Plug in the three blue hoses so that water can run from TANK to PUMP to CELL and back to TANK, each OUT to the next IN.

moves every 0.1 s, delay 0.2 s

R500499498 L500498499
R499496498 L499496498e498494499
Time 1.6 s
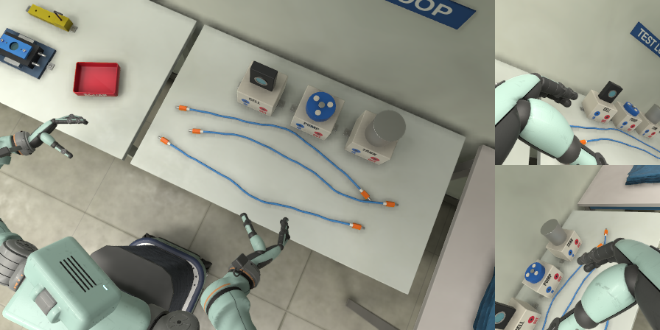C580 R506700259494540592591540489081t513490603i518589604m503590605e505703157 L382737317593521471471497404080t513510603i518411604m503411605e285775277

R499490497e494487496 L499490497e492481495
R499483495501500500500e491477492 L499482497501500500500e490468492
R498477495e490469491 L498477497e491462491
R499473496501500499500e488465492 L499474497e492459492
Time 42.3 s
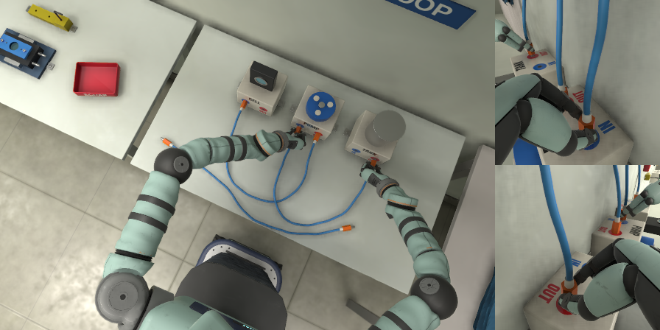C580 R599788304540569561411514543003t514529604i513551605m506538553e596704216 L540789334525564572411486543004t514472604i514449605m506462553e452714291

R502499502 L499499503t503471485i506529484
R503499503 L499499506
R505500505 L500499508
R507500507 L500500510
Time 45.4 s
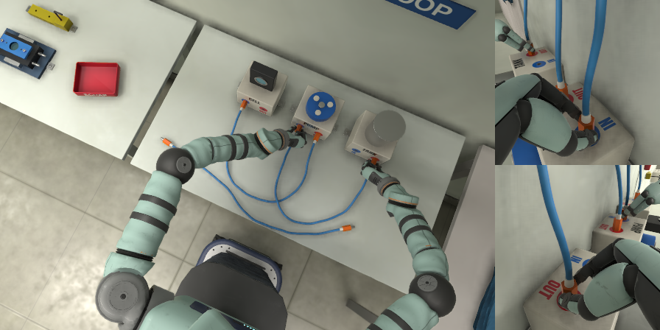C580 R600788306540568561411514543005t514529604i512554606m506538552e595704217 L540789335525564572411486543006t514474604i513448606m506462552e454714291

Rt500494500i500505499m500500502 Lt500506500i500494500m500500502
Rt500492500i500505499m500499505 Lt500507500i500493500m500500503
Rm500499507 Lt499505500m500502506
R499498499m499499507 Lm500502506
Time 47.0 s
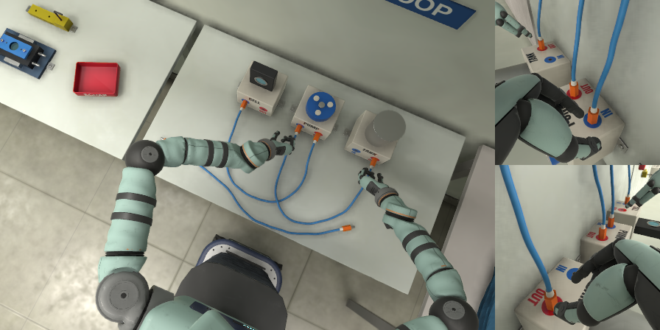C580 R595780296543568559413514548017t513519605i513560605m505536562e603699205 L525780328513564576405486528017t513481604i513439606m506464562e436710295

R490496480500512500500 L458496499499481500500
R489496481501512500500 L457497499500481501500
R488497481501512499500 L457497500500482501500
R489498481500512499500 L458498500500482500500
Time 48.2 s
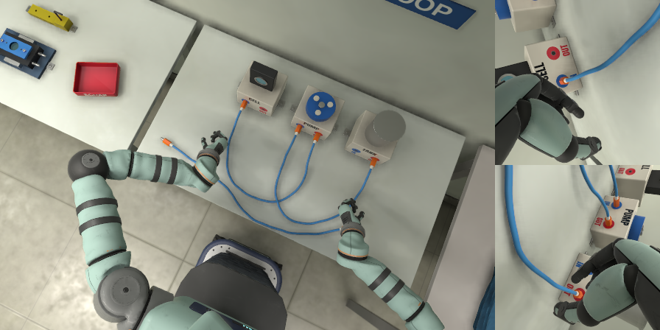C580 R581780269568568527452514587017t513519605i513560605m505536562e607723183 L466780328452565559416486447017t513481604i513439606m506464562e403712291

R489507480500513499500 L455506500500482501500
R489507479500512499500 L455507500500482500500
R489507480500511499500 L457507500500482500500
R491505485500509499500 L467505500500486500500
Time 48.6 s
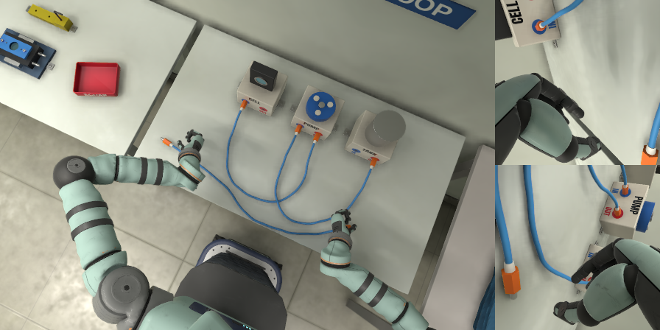C580 R576783260573567514470514594017t512519605i513560605m505536562e604732182 L446783328438565543434486426017t513481604i513439606m506464562e395712287

R495503490500506500500 L479503500500491500500
R498501495500503500500 L490501499
L497499499500499501500
hold
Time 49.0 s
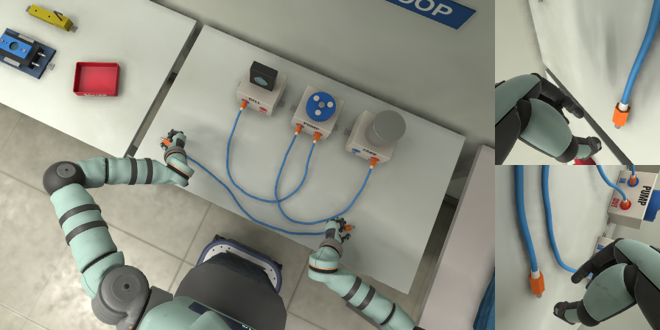C580 R573786254574567505481514597017t513519605i513560605m505536562e600740181 L432786328431566531449486415017t513481604i513439606m506464562e389712284

hold
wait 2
R500499499 L501498499
R500500499
L501498499
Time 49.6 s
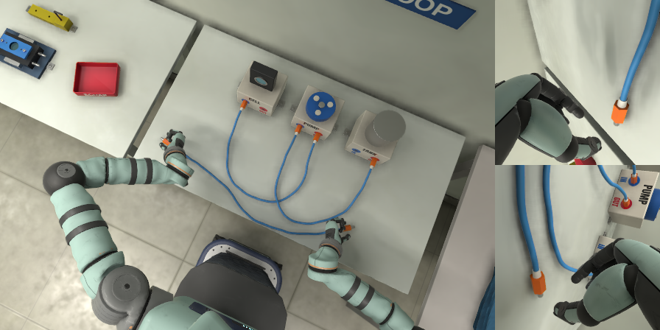C580 R573786254574567505481514597017t513519605i513560605m505536562e600741181 L432786328431565531449486415017t513481604i513439606m506464562e389712284

hold
hold
hold
R503504501500501500500 L499504499500501500500
R506510501500502500500 L498511500500503500500e502503501
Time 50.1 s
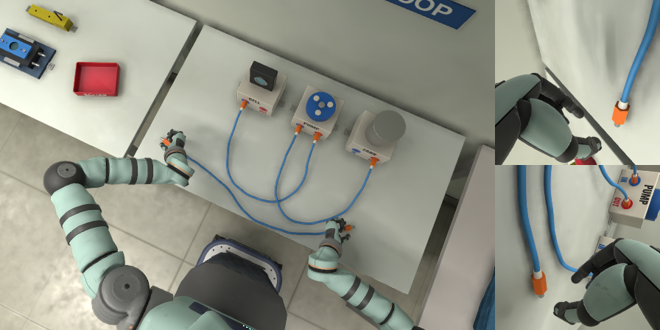C580 R573786254574567505481514597017t513519605i513560605m505536562e600741181 L433786328431565531449486415017t513481604i513439606m506464562e389712284

R506515501500502500500 L498516500500504500500
R506517502500502500500e497503503 L499519500500504500500
R504516501501502500500e497503503 L499517500500503500500
R501513500 L499514499
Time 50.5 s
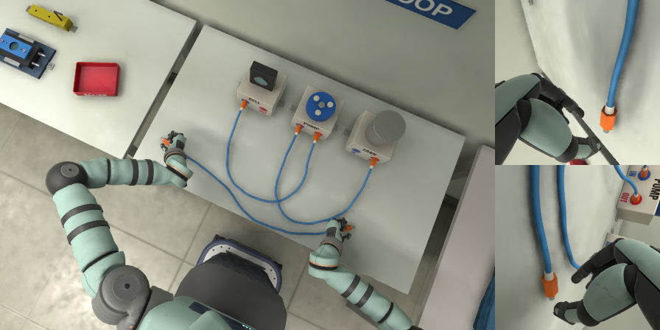C580 R575792255575567503484514598017t513519605i513560605m505536562e599742181 L432792328432565534445486417017t513481604i513439606m506464562e390714284

R500509499 L500509498
R500505499 L500505499
R500502499
L499501499
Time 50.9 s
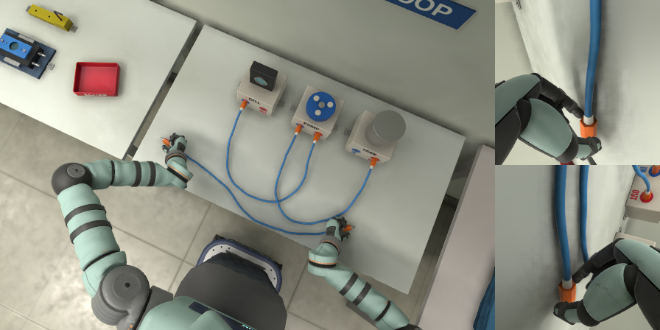C580 R576797255575566502485513598017t513519605i512560605m505536562e598743182 L432798328433565535444486419017t513481604i513440606m506464562e391718284

hold
Ri501500501 Li501500499
Rt500504500i501498501 L499501499500500500500t500498500i501504500
Rt500506500i501496501 Lt500495500i501505500
Ri501494500
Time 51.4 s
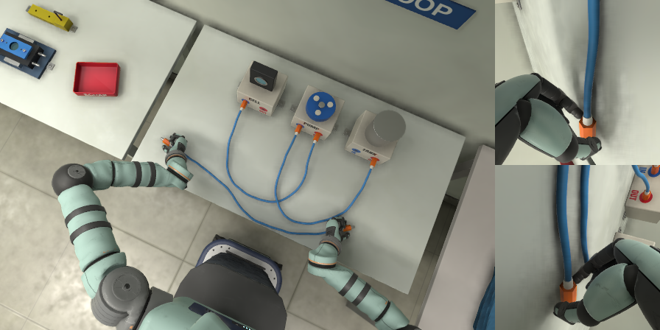C580 R576798255575566503485513598016t513519605i512560605m505536562e598744182 L432798329433565536444486418017t513481604i512440605m506464562e391718284

Rt500505500i501493500 L499500499499500500500t500496500i501506500
Rt500505500i501492500 Lt500496500i501507500
Rt500505500i501492500 Li501507500
Rt500505500i501490499 Lt500497500i501508499
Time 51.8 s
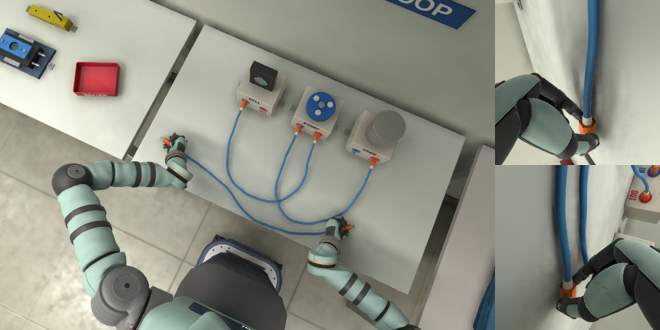C580 R576798255575566503485513598009t513525605i512557606m505536562e598744182 L432798329433565536443487419010t513476604i512443606m506464562e391718284

Rt500501500i501490499 Lt500496500i501508499
Rt501507497i502487496m500500499 Lt499500500i501504499
Rt501515494i503481493m500500497 Lt500493498i501509497m500500499
Rt502521491i504478490 Lt501486495i503516494m500500497
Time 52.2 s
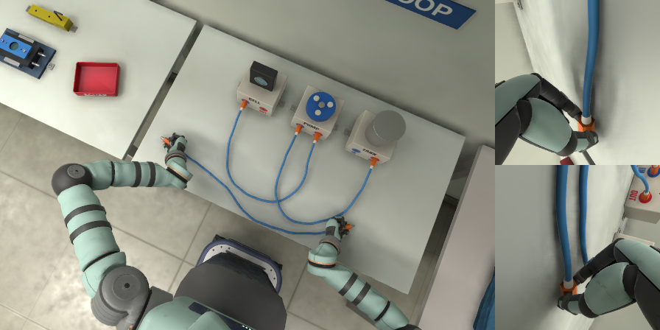C580 R576797255575566503485513598005t512527605i512554607m505536562e598744182 L432798329433565536443487419006t513474605i513447606m506464562e391718284

Ri504480492m500500497 Lt502481493i503519492
R500501498i503479492m500500497 L500499498m500500497
R499500497t502519493i500479491 L500494498i503519493m500500497
R499497496498499501500m500500497 L500486499500502500500t502485495i503516495
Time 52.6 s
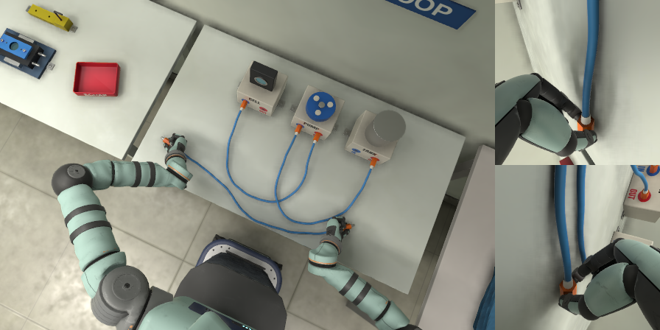C580 R577797256575566503486512598002t512529604i518551606m505537559e598743182 L432798329433565536444486419003t513472604i513449605m506464560e391718284

R500488497498497501500i494485493 L502474500500505500500t501491497i502510497m500500497
R501476500499496500500t508516495i494487494m500500497 L505465500500507500500t501492498i502508498
R501471504500493500500t508510498i495491496 L510467501500512500500t500491497i501509497m500500497
R502472508500491500500t507508498i497490496m500500498 L515474503500516500500t500492497i501508497
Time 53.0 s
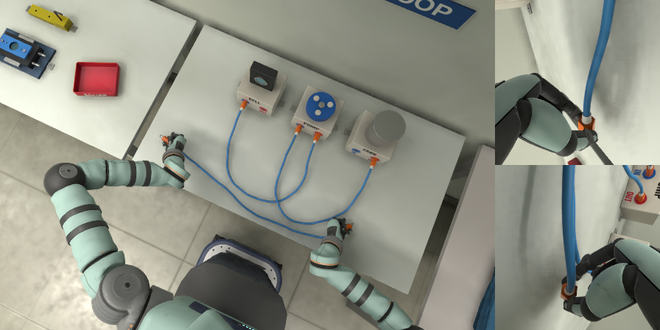C580 R576793255574567504482514597001t506529604i519548606m505537556e599742181 L432790329435565539439486422004t513473604i513449606m506463556e388714283

R502477513500489500500t503509498m500501498e511474505 L520482505500518500500m500500498e500485501
R503483516500488500500t499510497 L523488505500519500500m500499498
R503489518500487500500t498510497i502489496 L526492504500518500500
R502492518500487500500 L529494502500518500500t500490497i501509497
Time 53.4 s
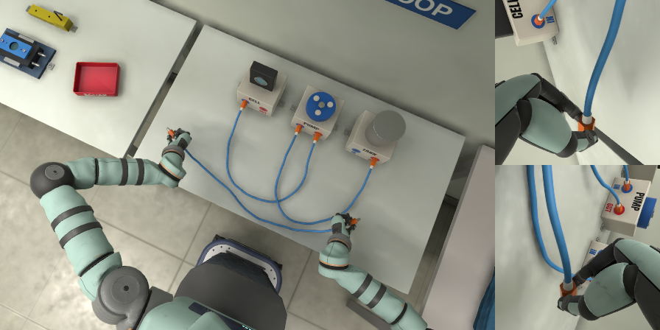C580 R577782260573566515468514594005t512526605i513550606m505537553e604732182 L440780331446565554422486439004t513473604i513449605m506463554e386706282

R501494518500487501500t498511497i502488496 L531495501500519500500t500491498i501508498
R500496518500487501500i502489497 L532497500500519499500t501490497i502510497
R500497519501487500500i502489496 L534498499500519499500t501488496i502512496
R500498519501487500500t501513496i502487495 L535498499500519500500t501486496i502514495e515500509
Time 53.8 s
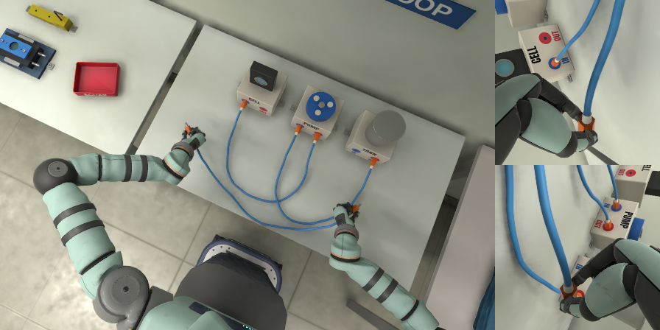C580 R578779270569567529450514586005t508526605i513550605m505538553e606725184 L454779333463565566408486464005t513473604i513449606m506462553e388704284

R500500519500487500500t501515495i502485494 L536499500500518500500t501485495i502516494e517500510
R500501519500487500500t502517494i503483493 L536501500500518499500t501483494i503518493e519501510
R500501520500487501500t503518494i503481492 L536502500500519499500t501482494
R499502520500486501500t504519493i502481491 L536502500500519500500
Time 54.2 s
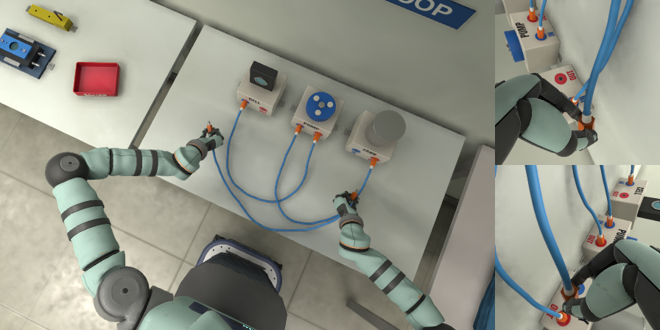C580 R578780279562566542434514574004t505527604i514549605m505538553e607721187 L471779333484565574401486491004t514472604i513449605m506462552e394704287

R499505520500486500500i498485493 L536504501500519500500
R501506521500487500500t509517495i501483492 L535506501500518500500
R501508521500488501500t510518495i504482491 L535507502500518499500
R500509520500488500500 L533509503500518499500
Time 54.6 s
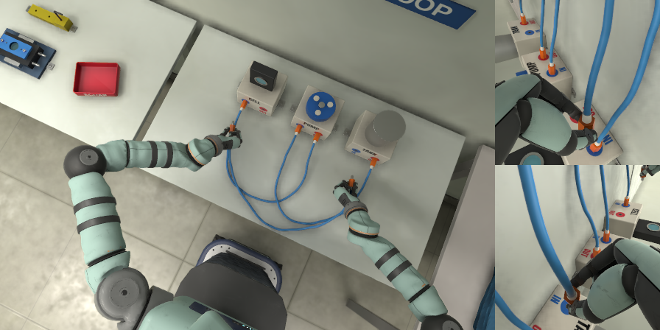C580 R578782289552567554420514559001t500529603i514547605m505538553e606718193 L488781333506565576403486520003t514472604i513449605m506462552e404705292

R500507516500490500500 L525507502500514500500
R501505510500494500500 L516505501500509500500
R500502504500497500500t509513497i502489495 L508502500t501485494i503516494
Rt510509499i501494498 Lt500491497i501510497
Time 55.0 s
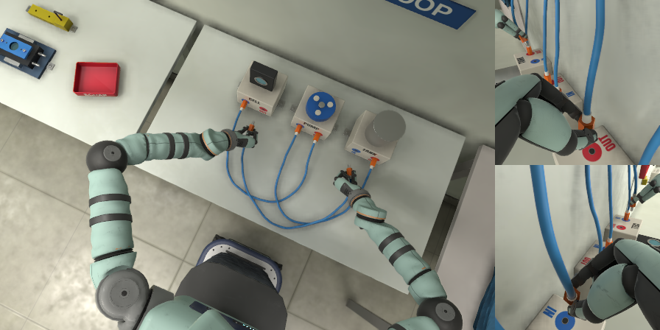C580 R578786298542567561412514545002t500528603i514546604m505538553e603714202 L502785335523565572410486542003t514472604i513449605m506462552e415708294

Lt500493498i501508498
hold
Rt504511497
hold
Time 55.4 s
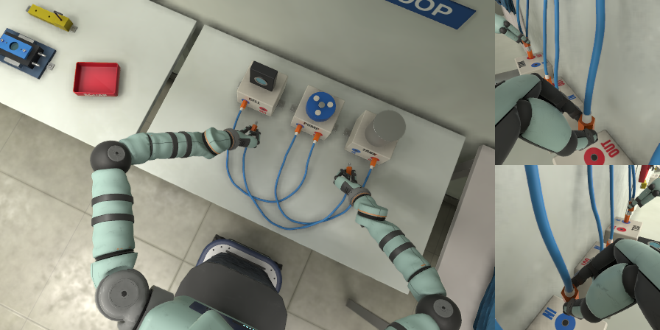C580 R578787299541567562411514543004t506526604i513548605m505538553e602713204 L503786335525565572411486543004t514473604i513449606m506462552e417708295

hold
L499499499
hold
hold
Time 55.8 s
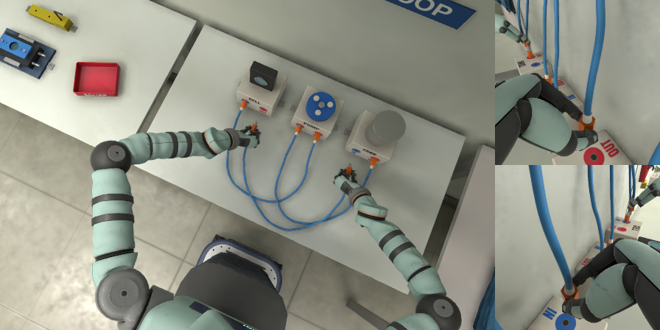C580 R578787299541567562411514544004t506526604i513549605m505538553e602713204 L503786335525565572411486543005t514473604i513449606m506462552e417708295

R499503498
R499509498
R500516499
R500520499
R499518499
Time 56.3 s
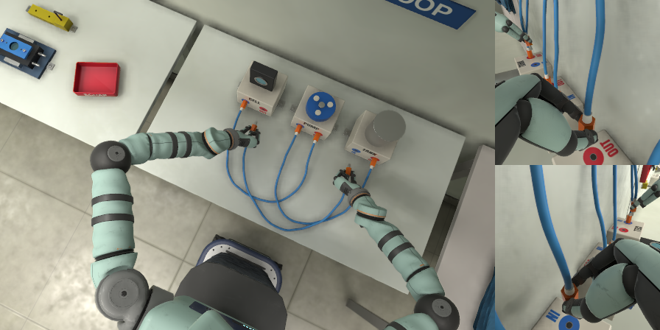C580 R578789298541567562411514543004t506526604i513549605m505538553e602715204 L503786335525565572411486543005t514473604i513449606m506462552e417709295

R499511499
R499504499
hold
hold
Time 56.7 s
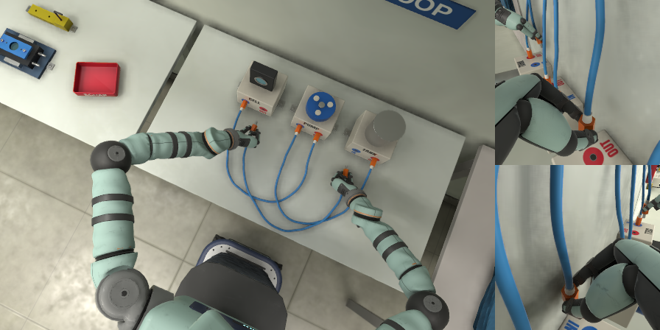C580 R578797299541567562411514543004t506526604i513549605m505538553e600722205 L503786335525565572411486543005t514473604i513449606m506462552e417709295

hold
R500499499t502505499i501495499
Rt501500500i500499500
Rt500499500i500501500
Rt500498500i500501500
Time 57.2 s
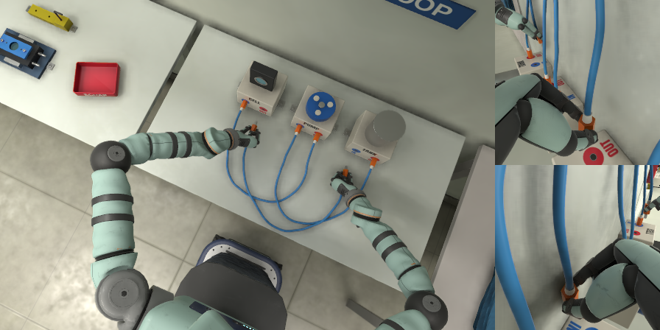C580 R578797299541567562411514544005t506526604i513549606m505538553e600722205 L503786335525565572411486543005t514473604i513449606m506462552e417709295

Rt500498500i500502500
Rt500497500i500503500
Rt502493500i499509499m500499504
Rt504495500
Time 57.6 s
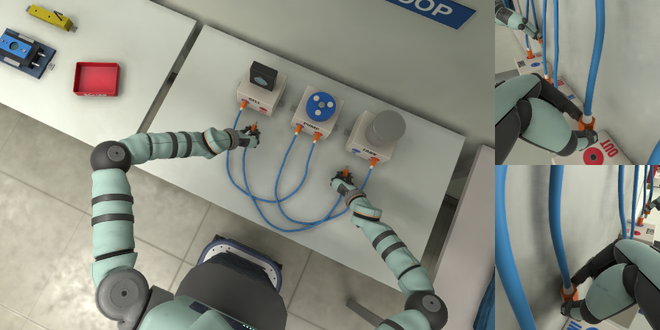C580 R578797299541567562411514544008t506524604i513551606m505538553e600722205 L503786335525565572411486543005t514473604i513449606m506462552e417709295

Rt505497500m500499506
Ri500503500
Rt503500500m500500505
hold
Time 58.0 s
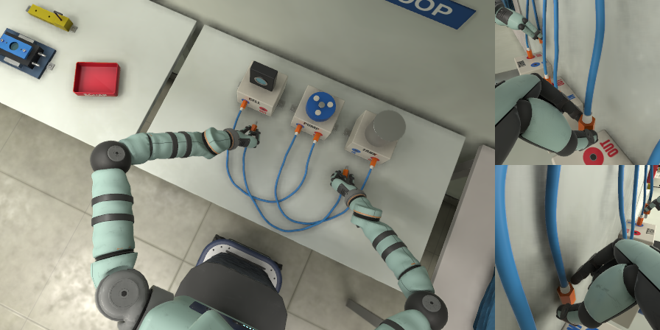C580 R578797299541567562411514544017t510518604i513559605m505536557e600722205 L503786335525565572411486543005t514473604i513449606m506462552e417709295

R498495497m500500502
R497488494m500500501
R496483492
R496482492
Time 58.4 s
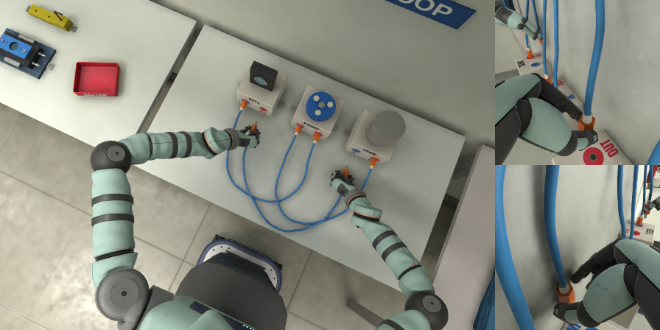C580 R578797298541567562411514544017t512518604i513560605m505536561e600722204 L503786335525565572411486543005t514473604i513449606m506462552e417709295

R497486494
hold
R499498499
hold
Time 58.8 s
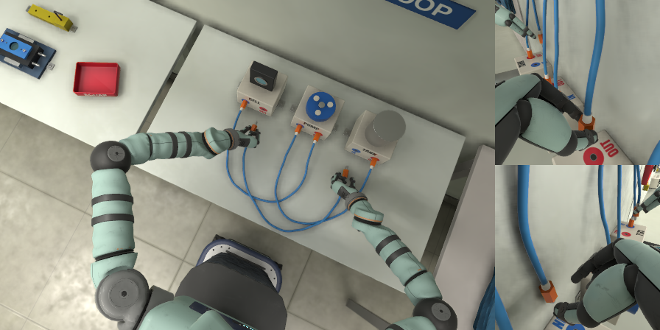C580 R577790295541567562411514544017t513518604i513560605m505536562e602718201 L503786335525565572411486543005t514473604i513449606m506462552e417709295

hold
R501500500500497500500
R503502502500493500500
R505505504500489500500
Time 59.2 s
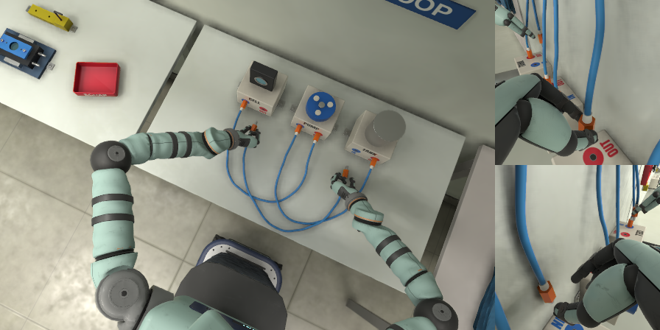C580 R577790295540567562411514543017t513518604i513560605m505536562e603718201 L503786335525565572411486543005t514473604i513449606m506462552e417709295

R507507505501488500500
R506510503500491500500
R502512500500495500500
R500509499
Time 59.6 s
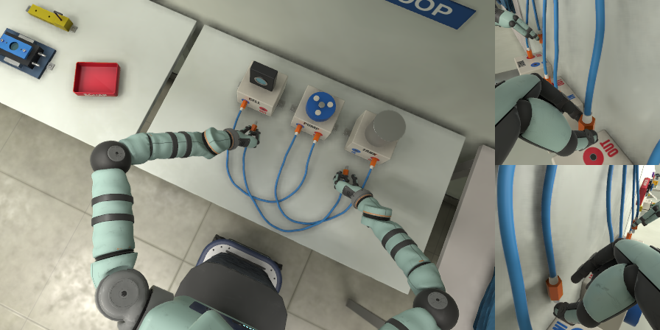C580 R579794298530566568405514529017t513518604i513560605m505536562e600712208 L503786335525565572411486543005t514473604i513449606m506462552e417709295

R500506499
hold
hold
R499501499
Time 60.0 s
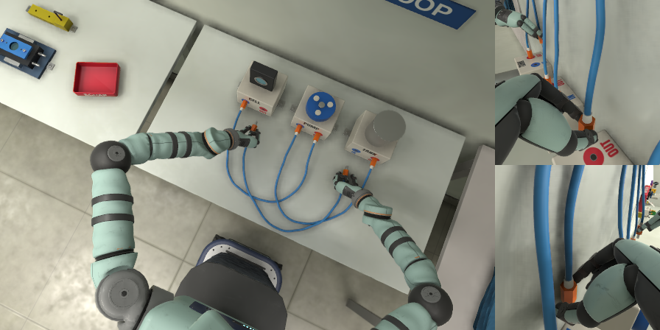C580 R579798298528566569404513526017t513518604i512560605m505536562e599714210 L503786335525565572411486543005t514473604i513449606m506462552e417709295

hold
Rt500503500i500499501
Rt500505500i500497501
Ri500496500
Rt500504500i501494500
Rt500504500i501493500
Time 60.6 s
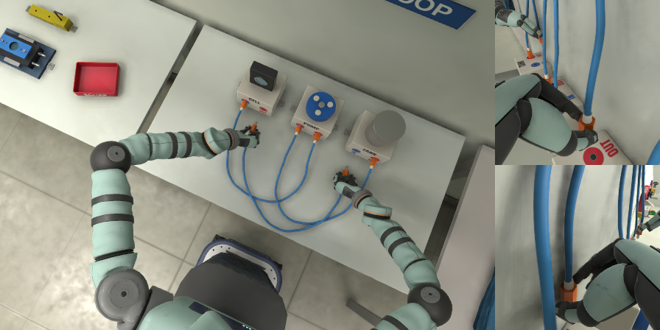C580 R579798298528566569404513526014t513521604i512559605m505536562e599715210 L503786335525565572411486543005t514473604i513449606m506462552e417709295

Rt500504500
Rt500504500i501493499
Rt500504500i501492499
Rt500500499i501496499
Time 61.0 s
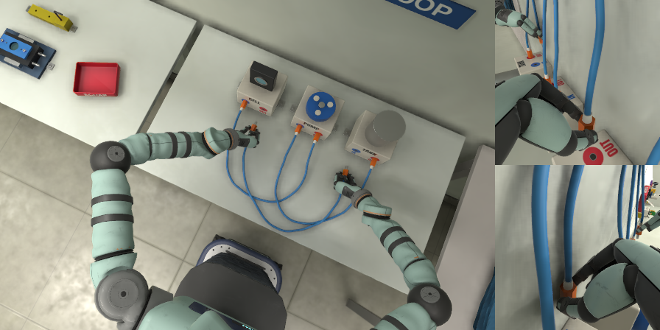C580 R579798298528566569404513526008t513525604i512555606m505536562e598715210 L503786335525565572411486543005t514473604i513449606m506462552e417709295

Rt501507498i502490497
Rt502514495i503484494m500500498
Rt502519493i504481492m500500497
R501499498i503482493
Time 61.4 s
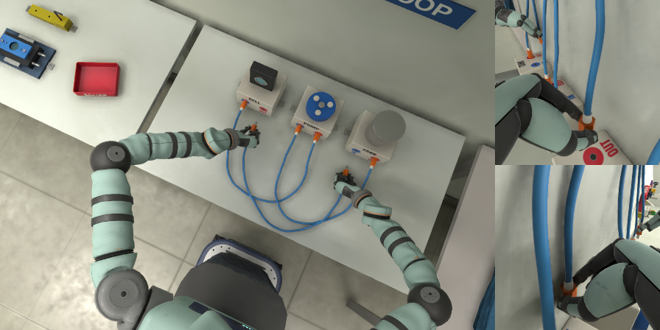C580 R579798298528566569404513526005t513526604i513552606m505536562e598715210 L503786335525565572411486543005t514473604i513449606m506462552e417709295

R500494498499501500500m500500497
R500488498499503500500m500500497
R498477500500508500500t501512496i502488496
R495471501500512500500t500507498i501493498m500500497
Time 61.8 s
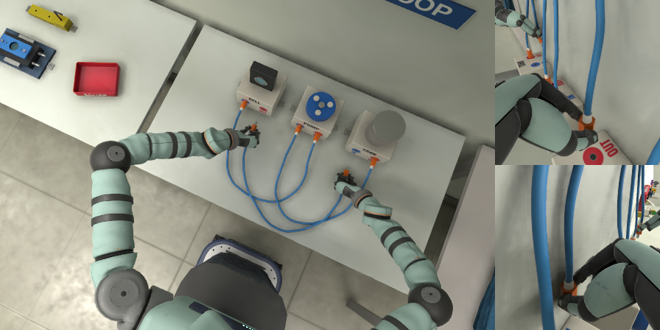C580 R579797298528567569404513526003t513528604i513551605m505536559e599714210 L503786335525565572411486543005t514473604i513449606m506462552e417709295

R495478500500511500500
R497489499500508500500i501492498m500500498
R498495500500505500500t501508498m500500498
R499498500
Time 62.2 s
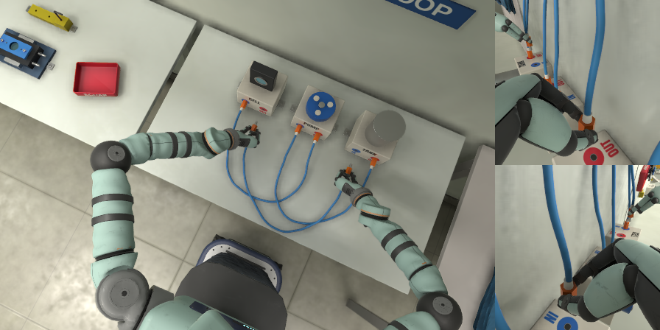C580 R578787298538567564409514540004t513527604i513551605m506536555e602712205 L503786335525565572411486543005t514473604i513449606m506462552e417709295

hold
Rm500501499
R500499500 L500498500
R502500505 L502500505499500501500
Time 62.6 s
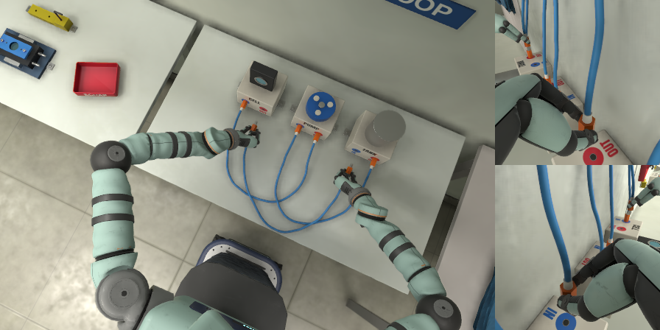C580 R578787299541567562411514544004t513527604i513551606m506536554e602713204 L503786335525565572411486543005t514473604i513449606m506462552e417709295

R504502511 L505503511497500501500
R506503516 L508504517496500502500
R506503518 L509504518497500502500
R506501515 L508501516498500501500t500490497
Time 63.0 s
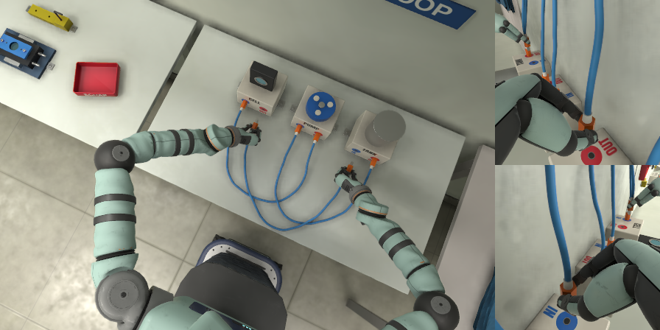C580 R579787301541567562411513544005t513527604i513551606m506537553e601713207 L504787338524567570411486544005t514473604i513449606m506462552e420708295

R505498511 L506499512t500491497
R504497508 L504498509
R503497507 L503497508
R503497506 L502498506
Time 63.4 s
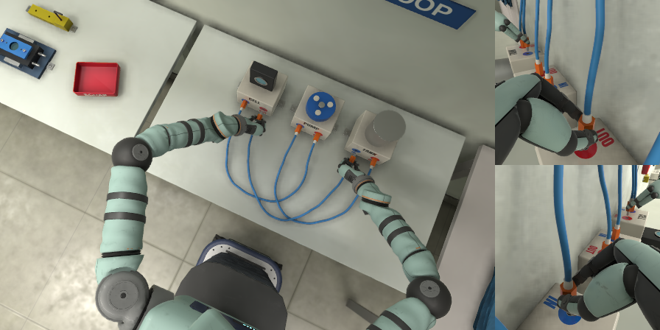C580 R583789309541567562411513544005t514527604i513551606m506537553e596710215 L508789345523570567411486544004t514473604i513449606m506462552e430707296

R503498503500500499500 L501499505
R503497502t500510497i502490497 Lt500491497i502511496
Rt499512496i502488496 Lt499489496i502513495
Rt499513495i502486495 L500499502t500487496i503515495
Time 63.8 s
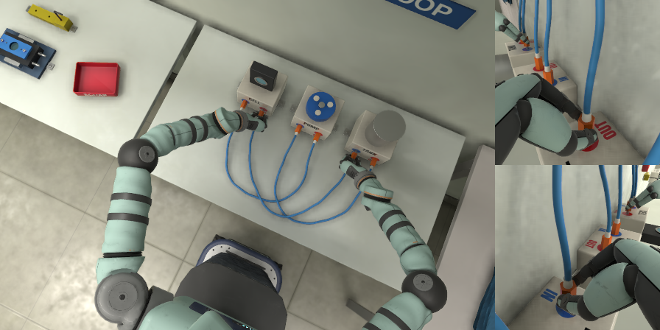C580 R584788311541567562411514544005t514527604i513551606m506537553e594709218 L509789348523570567411486544004t514472604i513449606m506462552e433708296

Rt499515495i502485494 Lt500485495i503516494
Rt501520492i504480491 Lt501480492i504520491
R501500500t503528487i506472486 L500499502t502472486i505529485
R502500500t503529486i506472485 L500499502t503471486i506529485
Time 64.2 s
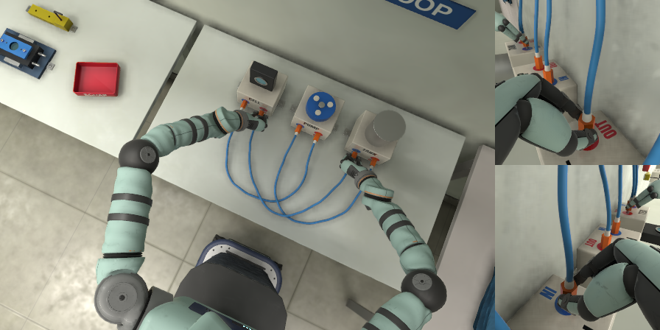C580 R584788311541567562411514544004t514528604i513551605m506537553e593708219 L509788348523570568411486544004t514472604i514449606m506462552e434708296

R503500501t503529485i506471485 L500499503t503471485
R504499503 L500499505i506529484
R506500505 L500500508t502472486
R507500507 L501500510
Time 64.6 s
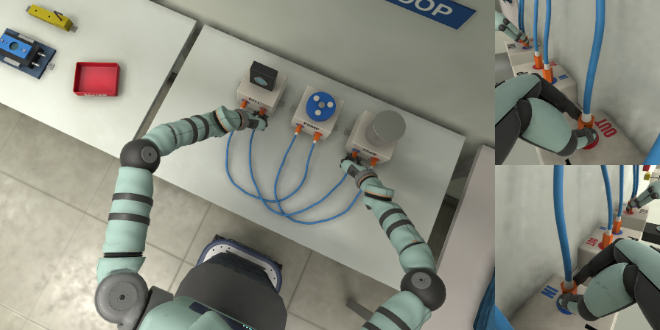C580 R585788312541567562411514543003t514529604i513550605m506537553e593708219 L510789349523570567411486544002t514471604i513449605m506462552e434708296

R508500508 L501500511
R508501509t502527487i506469484 L501501512
R508500507 L501501510
L501501510t502474487i506532483
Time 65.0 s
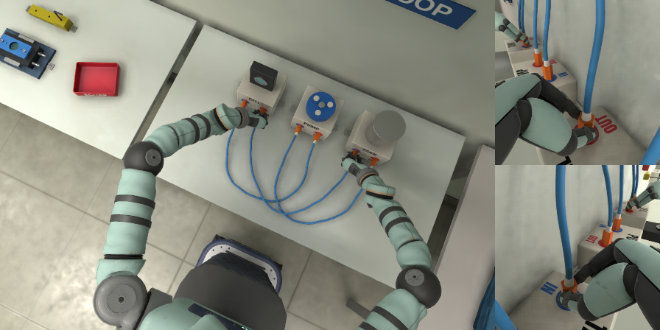C580 R586788313540567562411514543002t514530603i513552606m506537553e590708222 L510789350524570567412487545002t515470603i514449606m506462552e437709295

R508501507
hold
hold
R503501502 L500500505
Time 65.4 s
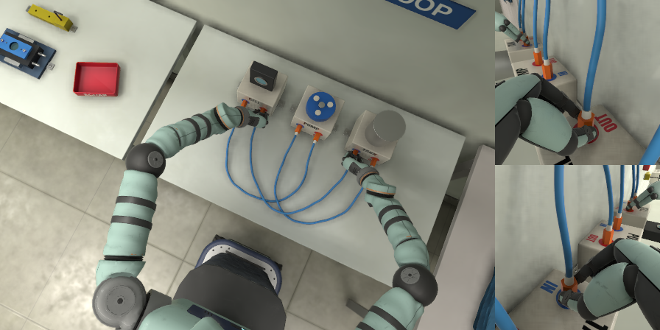C580 R586788314540567562411514543002t515531603i513552606m506537553e589708223 L510789351524570567412487545002t516470603i514448606m506462552e438710295

R500500499 L499500500
R499499498 L499499498
R498498498 L499498497
R498498498
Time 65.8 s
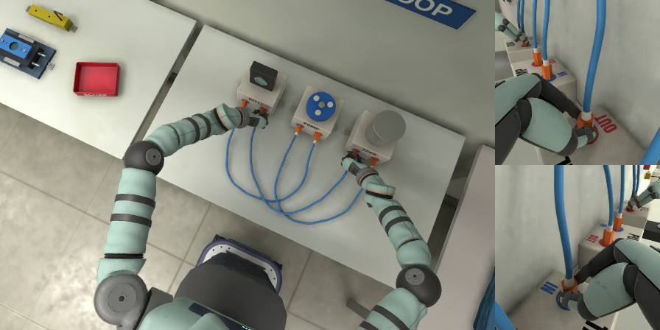C580 R585788313541567562411514543002t514530603i513552606m506537553e591708222 L510789350523570567412486545002t515470603i513449606m506462552e437709295

Rt503528486 L499498498
hold
Rt502522490i504476489
Rt501515494i503483493m500501499
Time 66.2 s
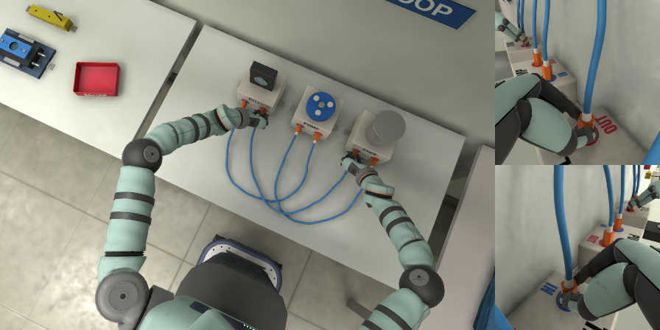C580 R585788313541567562411514544002t514529604i513551606m506537553e592708220 L510789350523570568411486544002t514471603i513449605m506462552e435708296

Rt501512496i502485495 Lt503475488i506528486
R498498497 L499498497t502482493i504521491
Rt501513495 L498497497t501488496i503515495
Rt502516495i503484494m500500501 Lt502486495i503517494
Rt502514495i503486494 Lt502482493i504520492
